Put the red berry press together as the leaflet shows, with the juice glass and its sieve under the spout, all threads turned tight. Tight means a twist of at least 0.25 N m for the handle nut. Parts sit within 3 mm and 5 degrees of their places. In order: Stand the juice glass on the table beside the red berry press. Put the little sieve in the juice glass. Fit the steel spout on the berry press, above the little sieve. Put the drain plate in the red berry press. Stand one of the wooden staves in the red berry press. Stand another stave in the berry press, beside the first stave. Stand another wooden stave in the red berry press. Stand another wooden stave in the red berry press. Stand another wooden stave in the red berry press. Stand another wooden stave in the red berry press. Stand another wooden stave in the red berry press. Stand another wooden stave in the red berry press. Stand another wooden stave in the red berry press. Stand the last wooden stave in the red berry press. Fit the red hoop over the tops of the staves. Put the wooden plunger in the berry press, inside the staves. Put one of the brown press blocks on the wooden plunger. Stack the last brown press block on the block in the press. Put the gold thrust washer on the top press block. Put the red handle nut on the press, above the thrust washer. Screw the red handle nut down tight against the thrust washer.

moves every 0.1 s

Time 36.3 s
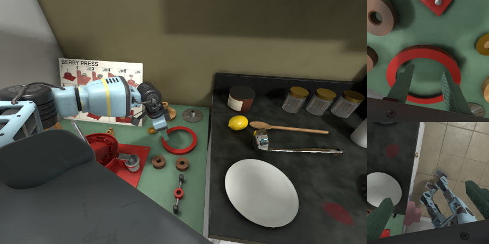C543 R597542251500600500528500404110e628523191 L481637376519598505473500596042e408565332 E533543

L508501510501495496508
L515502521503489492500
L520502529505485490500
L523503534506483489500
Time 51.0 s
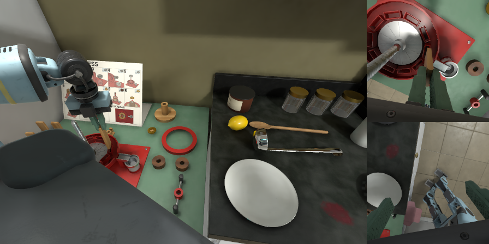C543 R597543252500600500528500404110e627523191 L430604354499600501599501516008e372541303 E533543

hold
L500500500
hold
L499502500
L497506500500499500500
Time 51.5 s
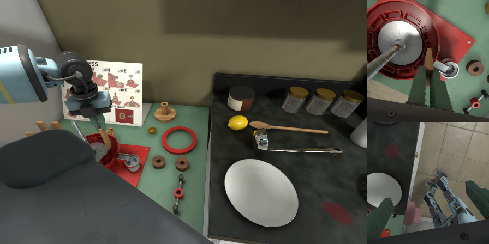C543 R597543252500600500528500404110e627523191 L430605354499600501599501516008e372541303 E533543

L497511500
L498514500
L500514500
L500514500
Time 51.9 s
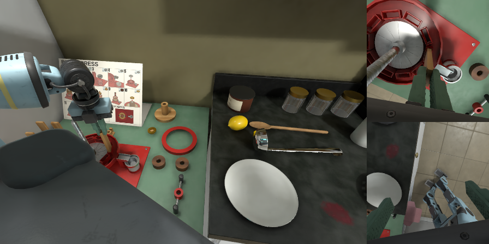C543 R597543252500600500528500404110e627523191 L429611354499600501599501517008e372542304 E533543

L500511500
hold
hold
hold
L500502500499500500516
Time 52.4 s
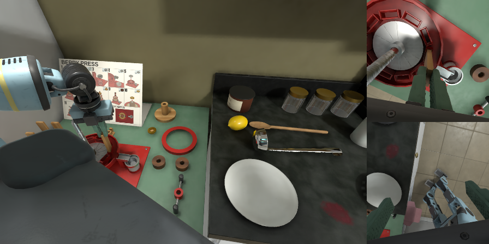C543 R597543252500600500528500404110e627523191 L429612354499600501599501517008e372542304 E533543

hold
L500502500
hold
L500498500
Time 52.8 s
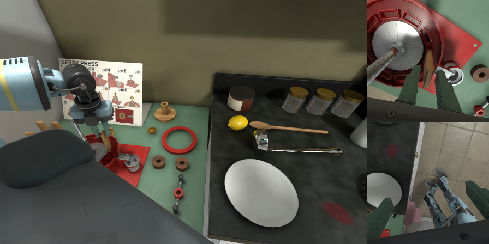C543 R597543252500600500528500404110e627523191 L429613354499600500599501517024e373542304 E533543

L500492500
L498483502500499500500
L490474508500492500500e496498494
L480470516500485500500
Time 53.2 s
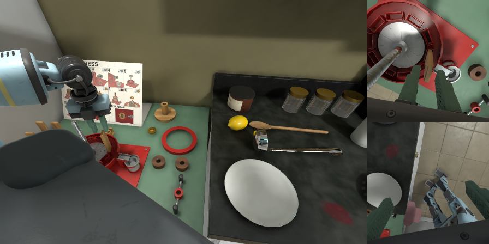C543 R597542252500600500528500404110e627523191 L427606355499600500598501522024e372541303 E533543

L471472520500480500500
L465476520500477500500
L458484514500476500500
L454491507500476500500
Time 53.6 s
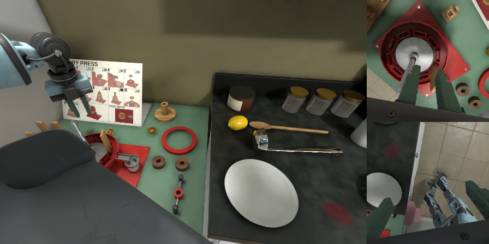C543 R597542251500600500528500404110e627523191 L412595363500600500585500553024e370538299 E533543

L452499500500475500500
L452506495501475500500e490490476
L454514490501476500500
L458521487500476500500
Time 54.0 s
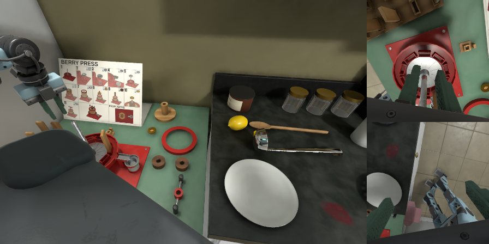C543 R597542251500600500528500404110e627523191 L392598362501600500560499580024e366534289 E533543

L460527485500476501500
L464529485500477500500
L465529484500477500500
L466528484500478500500
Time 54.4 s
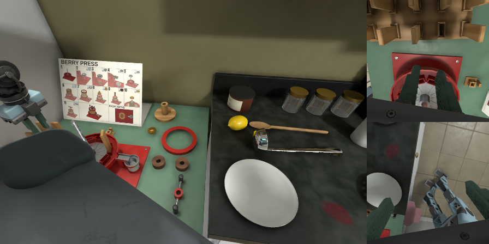C543 R597542251500600500528500404110e627523191 L375610355501600500527500596024e364530283 E533543

L472523487500482500500
L479517490501486500500
L489509495501492501500
hold
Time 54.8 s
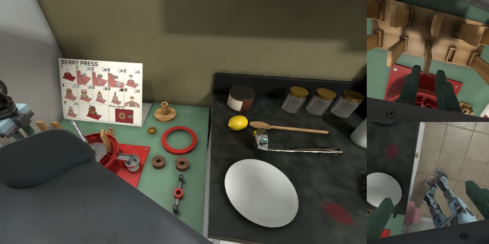C543 R597542251500600500528500404110e627523191 L365618351501600501505499600024e364530281 E533543

L501500500
hold
L499502500
L498508499499501500500
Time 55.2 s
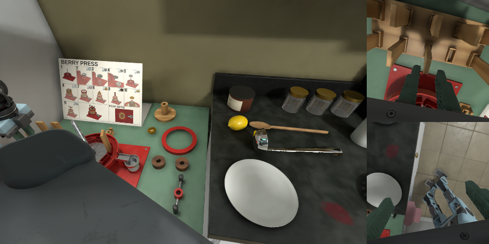C543 R597542251500600500528500404110e627523191 L365618351500600501505499600024e364530281 E533543

L498515499e500508505
L499518500
L499516500
L500509499
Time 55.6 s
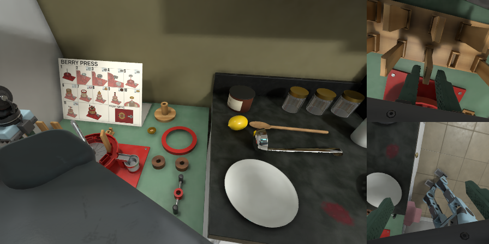C543 R597542251500600500528500404110e627522191 L365625351500600500506500600024e364533283 E533543

hold
L500500500
L500500500500500500476
hold
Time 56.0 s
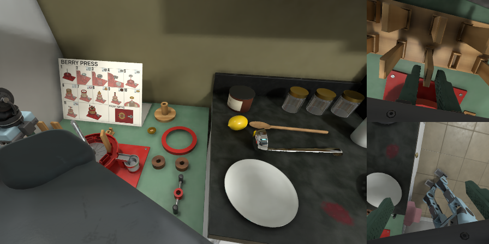C543 R597542251500600500528500404110e627523191 L365626351500600500506500600017e364533284 E533543

hold
hold
hold
hold
L500487500
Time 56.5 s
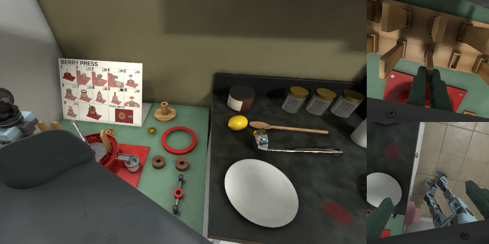C543 R597542251500600500528500404110e627522191 L365626351500600500506500600008e364533284 E533543

L502474500500499500500
L512467494500492500500
L524465487500485500500e498485480
L532466483499480500500
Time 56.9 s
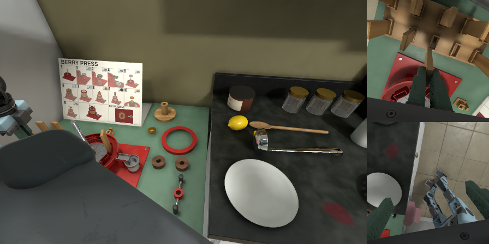C543 R597542251500600500528500404110e627523191 L372611347500600500490500600008e363527277 E533543

L536468482499478499500
L538471482500477499500
L541472483500476499500
L545477488499475499500e502492497
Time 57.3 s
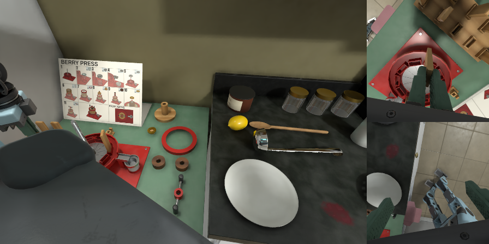C543 R597542251500600500528500404110e627523191 L389598339500600500456500590008e364519270 E533543

L548483494499474499500e502498508
L550490502500475500500
L551496507500476500500
L552499510500476499500
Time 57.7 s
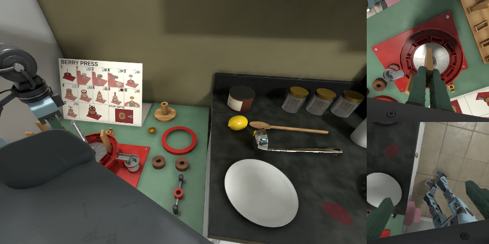C543 R597542251500600500528500404110e627523191 L411594340500600500426500567008e366520278 E533543

L550500510500477499500
L540501508500481499500
L530501506500486500500
L517500503500492500500
